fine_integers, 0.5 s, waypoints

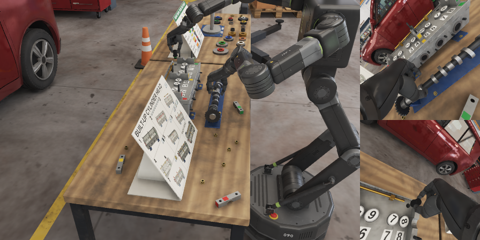R 672 -179 200, -1 0 -100, 98 -19 -1, 8, tips 15 30 124, 15 60 126, 6 45 62, -11 43 55, -22 42 50. L 426 81 111, 0 0 -100, -99 14 0, 27, tips 15 -17 124, 15 -76 125, 6 -44 74, -10 -40 66, -21 -39 59. Base. Camera 329 1465 860, 16 -82 -55, -98 -18 -1
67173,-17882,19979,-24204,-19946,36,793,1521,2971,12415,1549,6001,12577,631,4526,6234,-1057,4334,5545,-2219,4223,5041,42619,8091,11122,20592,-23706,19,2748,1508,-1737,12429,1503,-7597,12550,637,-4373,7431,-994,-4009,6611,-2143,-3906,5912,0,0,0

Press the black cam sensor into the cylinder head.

67093,-17971,19558,-24244,-19974,7,0,1611,4378,12042,1758,4662,12143,627,4525,6222,-1080,4367,5522,-2149,4127,5104,42623,8009,11121,20595,-23711,6,2746,1516,-1727,12429,1501,-7603,12547,652,-4382,7365,-1000,-4008,6624,-2107,-3931,5850,9,11,3
